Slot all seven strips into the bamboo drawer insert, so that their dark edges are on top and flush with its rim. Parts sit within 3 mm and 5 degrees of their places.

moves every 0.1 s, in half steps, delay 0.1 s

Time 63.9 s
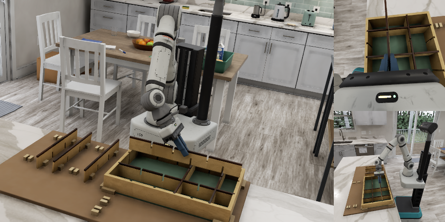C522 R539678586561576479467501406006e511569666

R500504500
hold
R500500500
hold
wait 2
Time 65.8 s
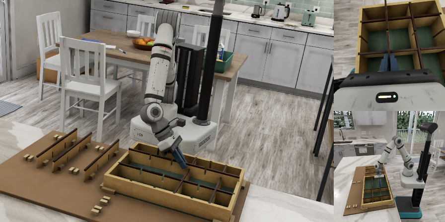C522 R539691586561576479467501406006e510573658

R500518500
R500512500
R500508500
hold
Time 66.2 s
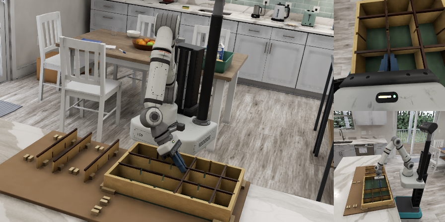C522 R539695586561576479467501406006e510575655

R500500500
hold
hold
R500500500500500500514
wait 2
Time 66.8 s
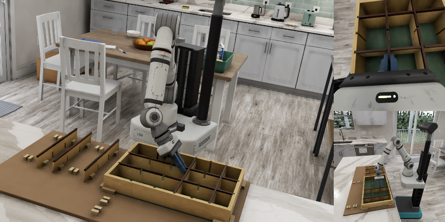C522 R539695586561576479467501406006e510575654

hold
hold
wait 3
R500486500
R500470500500500500514
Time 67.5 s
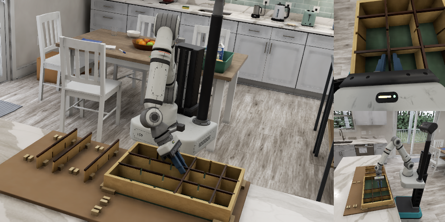C522 R539695586561576479467501406020e510575654

R498442501
R491420503498504501500
R465414508500512500500
R437422514502522499500
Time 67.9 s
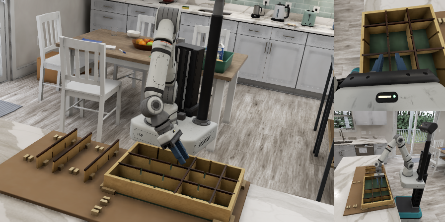C522 R539684586561576478466500406034e511571662

R411444517504530501500
R399464519504536501500
R393478522504538501500
R393486522504540501500
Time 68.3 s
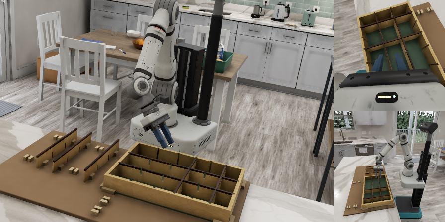C522 R519671590554577466445503417034e508565676

R392490520505540502500
R395494521505540502500
R395494521503540501500
R395496521501540502500
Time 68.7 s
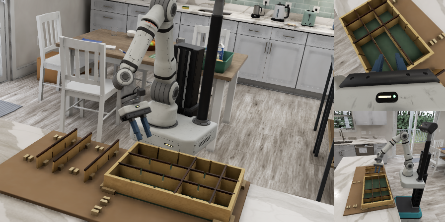C522 R500669593544578456426504433034e505563684

R395498521501538502500
R394498519501538502500
R394498519501540502500
R393498522499540503500
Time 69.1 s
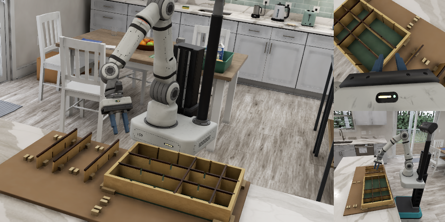C522 R475668598528579445409504459034e502562688

R394500523499540503500
R393500522499540503500
R391500522499540503500
R392500524499538503500
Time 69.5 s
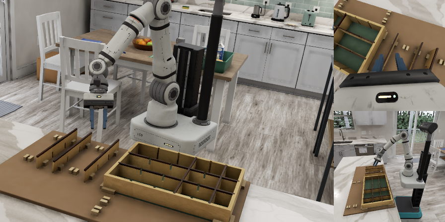C522 R455668603513578439401503483034e499563690

R390500525497540503500
R387500524497540503500
R394502523497538503500
R402502523499534503500
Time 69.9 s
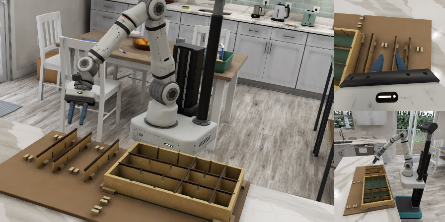C522 R432668608494577437401502511034e493564690

R422504520499528503500
R441504513499520503500
R467510508500512500500
R486514503500506500500
